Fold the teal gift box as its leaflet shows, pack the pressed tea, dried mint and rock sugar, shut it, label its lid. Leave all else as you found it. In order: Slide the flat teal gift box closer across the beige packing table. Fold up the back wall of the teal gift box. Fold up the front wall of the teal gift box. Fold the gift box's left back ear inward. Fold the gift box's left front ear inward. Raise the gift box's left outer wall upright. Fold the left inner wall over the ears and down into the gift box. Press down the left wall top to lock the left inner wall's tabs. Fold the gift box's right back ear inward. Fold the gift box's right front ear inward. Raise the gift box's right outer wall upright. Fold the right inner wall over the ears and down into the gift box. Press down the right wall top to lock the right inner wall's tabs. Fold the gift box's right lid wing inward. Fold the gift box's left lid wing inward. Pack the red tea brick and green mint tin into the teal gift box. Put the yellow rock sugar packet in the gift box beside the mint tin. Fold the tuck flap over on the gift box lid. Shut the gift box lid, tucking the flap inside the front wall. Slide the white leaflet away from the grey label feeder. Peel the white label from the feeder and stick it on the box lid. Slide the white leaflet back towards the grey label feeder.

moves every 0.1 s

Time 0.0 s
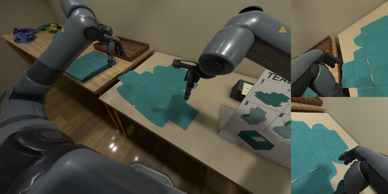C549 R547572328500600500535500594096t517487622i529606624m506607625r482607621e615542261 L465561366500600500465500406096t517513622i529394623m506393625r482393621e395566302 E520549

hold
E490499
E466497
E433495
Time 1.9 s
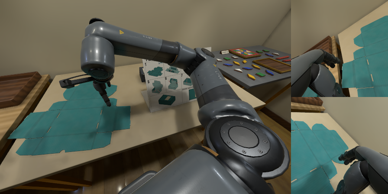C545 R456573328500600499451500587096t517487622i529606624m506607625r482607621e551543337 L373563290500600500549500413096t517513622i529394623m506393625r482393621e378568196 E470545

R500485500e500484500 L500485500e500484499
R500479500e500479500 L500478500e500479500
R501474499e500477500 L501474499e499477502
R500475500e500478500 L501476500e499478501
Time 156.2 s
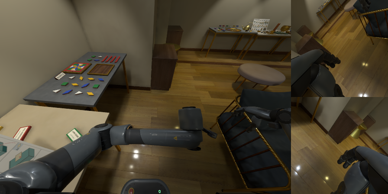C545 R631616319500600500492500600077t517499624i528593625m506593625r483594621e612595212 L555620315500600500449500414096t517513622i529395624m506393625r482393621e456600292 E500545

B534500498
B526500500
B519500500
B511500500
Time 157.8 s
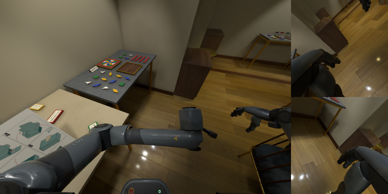C545 R630616319500600500492500600077t517499624i528593625m506593625r483594621e612595210 L555620315500600500450500413096t517513622i529395624m506393625r482393621e458600293 E500545

B506501574
L499500501 B506501577
R499499500 L499500500 B506501579
B507501581
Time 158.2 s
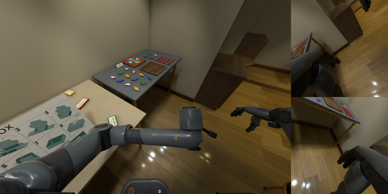C545 R630616319500600500492500600077t517499624i528593625m506593625r483594621e612595209 L555620315500600500450500413096t517513622i529395624m506393625r482393621e458600293 E500545

B507501582
B507501585
B506501585
B507501585
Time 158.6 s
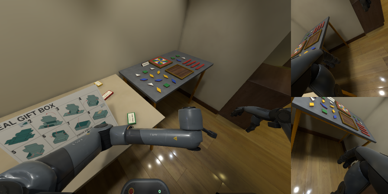C545 R630616319500600500492500600077t517499624i528593625m506593625r483594621e612595209 L555620315500600500450500413096t517513622i529395624m506393625r482393621e458600293 E500545

B507501584
B506501582
B506501580
B506501578
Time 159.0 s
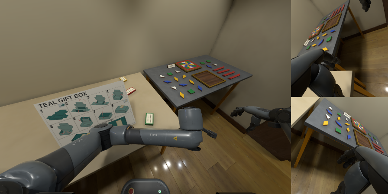C545 R630616319500600500492500600077t517499624i528593625m506593625r483594621e612595209 L555620315500600500450500413096t517513622i529395624m506393625r482393621e458600293 E500545

B506501574
B505501570
B505501565
B505501560
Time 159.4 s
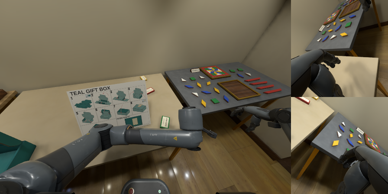C545 R630616319500600500492500600077t517499624i528593625m506593625r483594621e612595210 L555620315500600500450500413096t517513622i529395624m506393625r482393621e458600293 E500545

R500500499 B504501554
B503501548
B503501541
B503501535
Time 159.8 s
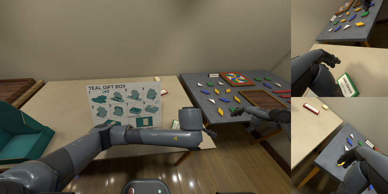C545 R630616319500600500492500600077t517499624i528593625m506593625r483594621e612595211 L555620315500600500450500413096t517513622i529395624m506393625r482393621e457600292 E500545

R501500499 B502501528
L501500500 B501501521
L501500499 B501501514
R501499498
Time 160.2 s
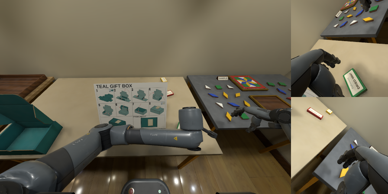C545 R631616319500600500492500600077t517499624i528593625m506593625r483594621e612595212 L555620315500600500450500413096t517513622i529395624m506393625r482393621e456600292 E500545

hold
R500500500
hold
hold
L500500500
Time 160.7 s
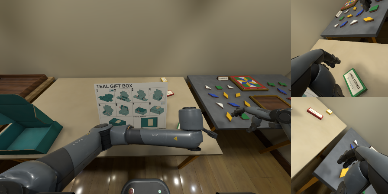C545 R631616319500600500492500600077t517499624i528593625m506593625r483594621e612595213 L555620315500600500450500413096t517513622i529395624m506393625r482393621e456600292 E500545

hold
hold
B500500500
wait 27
L509518510500499500500
L516536519500498500500
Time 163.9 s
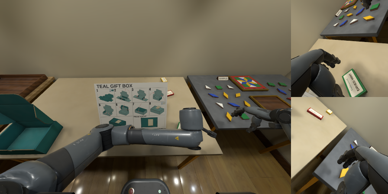C545 R631616319500600500492500600077t517499624i528593625m506593625r483594621e612595213 L558625318500600500451500413096t517513622i529395624m506393625r482393621e457600292 E500545

L515545517
L509542510
L503526504
L500509501
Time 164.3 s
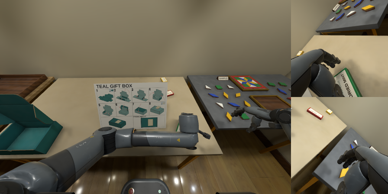C545 R631616319500600500492500600077t517499624i528593625m506593625r483594621e612595213 L561639322500600500452500412096t517513622i529395624m506393625r482393621e459602289 E500545

hold
hold
hold
hold
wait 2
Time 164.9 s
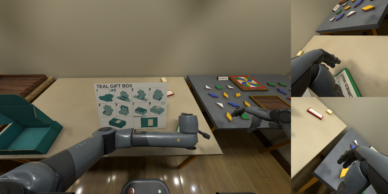C545 R631616319500600500492500600077t517499624i528593625m506593625r483594621e612595213 L561639322500600500452500412096t517513622i529395624m506393625r482393621e459603289 E500545

hold
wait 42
L499510499500499500500
L499520498
L499519498e498503498
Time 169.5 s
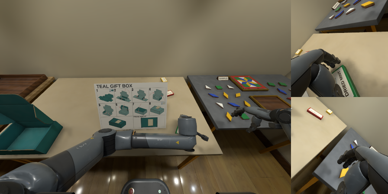C545 R631616319500600500492500600077t517499624i528593625m506593625r483594621e612595213 L561644321500600500452500412096t517513622i529395624m506393625r482393621e459604288 E500545

L499512499
L499506500
L500502500
hold
Lt500490502i500503501m500503500r500503500
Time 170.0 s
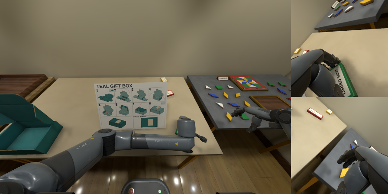C545 R631616319500600500492500600077t517499624i528593625m506593625r483594621e612595213 L561646321500600500452500412096t517513622i529395624m506393625r482393621e458604288 E500545

Lt500488502i499505501m500505500r500505500
Li500505501
Lt500499501i500499500m500505500r500504500
Lt500499501m500505500r500504500
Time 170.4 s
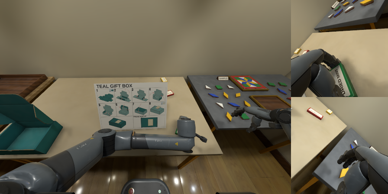C545 R631616319500600500492500600077t517499624i528593625m506593625r483594621e612595213 L561646321500600500452500412092t517507623i529399625m506398625r483399621e458604288 E500545

Lm500505500
Lt500498501m500505500r500504500
Lt500499500m500505500r500504500
Lt500495501i500501500m500501500r500499500
Lt501489502i500504501r500499500
Lt501484503i500506502m500502501r500501500
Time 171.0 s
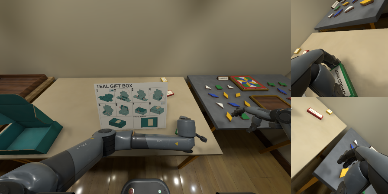C545 R631616319500600500492500600077t517499624i528593625m506593625r483594621e612595213 L561646321500600500452500412091t516508623i529399625m506402625r483402621e458604288 E500545

Lm500503500r500501500
L500499500t500485502m500504500
L500494500m500505500r500502500
L500485500i500506502
L500472500
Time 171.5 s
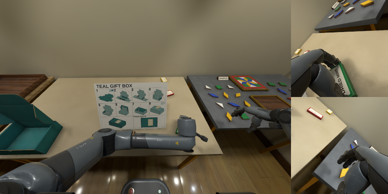C545 R631616319500600500492500600077t517499624i528593625m506593625r483594621e612595212 L561643321500600500452500412088t517504624i529399625m506401625r483401621e458603288 E500545

L500464500
L500474500
L500490500
L500499500
